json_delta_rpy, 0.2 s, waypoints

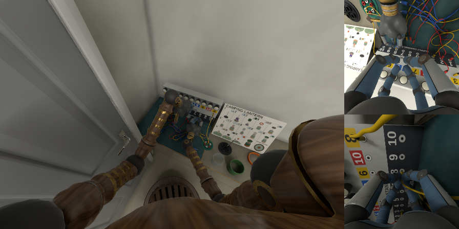R 627 -351 67, 80 -59 -12, 35 62 -70, 0, tips 0 -12 178, 13 0 174, 1 8 176, -7 1 175. L 592 -218 254, 22 -45 -87, -16 86 -48, 20, tips 0 20 179, 20 0 179, 0 -20 179, -19 0 179. Base. Head -10 54. Camera 106 -15 946, 57 -11 -81, -18 -98 0

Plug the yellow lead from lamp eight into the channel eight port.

{"right": {"position": {"x": 6.3, "y": -4.9, "z": -1.1}, "thumb": {"thumb_x": 0.0, "thumb_y": 14.2, "thumb_z": -9.0}, "index": {"index_x": -11.2, "index_y": 0.9, "index_z": -7.1}, "middle": {"middle_x": -1.0, "middle_y": -18.2, "middle_z": -12.2}, "ring": {"ring_x": 14.3, "ring_y": -0.1, "ring_z": -10.2}}, "left": {"position": {"x": -0.3, "y": -0.7, "z": -0.5}, "rotation": {"roll": -0.3, "pitch": 0.3, "yaw": -0.1}, "thumb": {"thumb_x": 0.0, "thumb_y": 1.0, "thumb_z": 0.0}, "index": {"index_x": 0.3, "index_y": 0.0, "index_z": -0.1}, "middle": {"middle_x": 0.1, "middle_y": -0.9, "middle_z": 0.4}, "ring": {"ring_x": -0.6, "ring_y": 0.0, "ring_z": 0.0}}, "base": {"forward": -0.1, "left": 0.1, "turn_left": 0.0}, "head": {"pan": 0.0, "tilt": -0.1}}
